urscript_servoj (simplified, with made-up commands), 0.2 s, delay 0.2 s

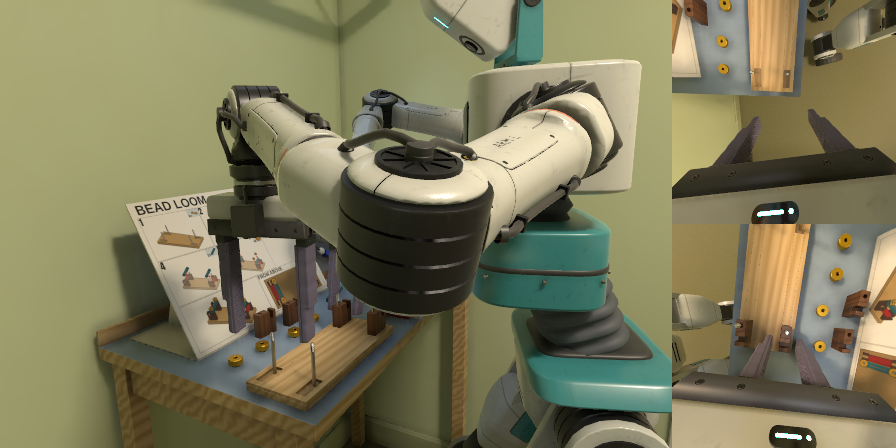R joints 106 18 -118 116 -90 52 22, 364 -2 48, 6 19 -98, 96 -29 0, 43. L joints 64 64 -53 120 87 -107 136, 383 300 136, 0 0 -100, -99 10 0, 88. Torso joints 336. Base. Camera 165 774 358, 26 -95 -18, -97 -26 -4
right: servoj([1.8479, 0.3220, -2.0549, 2.0217, -1.5759, 0.9156, 0.3890])
right: rq_move(169)
left: servoj([1.1253, 1.1185, -0.9236, 2.0885, 1.5258, -1.8727, 2.3685])
left: rq_move(80)
set_torso([0.336])
set_base([0.000, 0.000, 0.0000])

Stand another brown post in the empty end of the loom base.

right: servoj([1.8590, 0.3299, -2.0470, 2.0293, -1.5633, 0.9226, 0.3839])
left: servoj([1.2815, 0.8482, -1.1550, 1.9374, 1.4584, -1.8166, 2.4117])
left: rq_move(177)
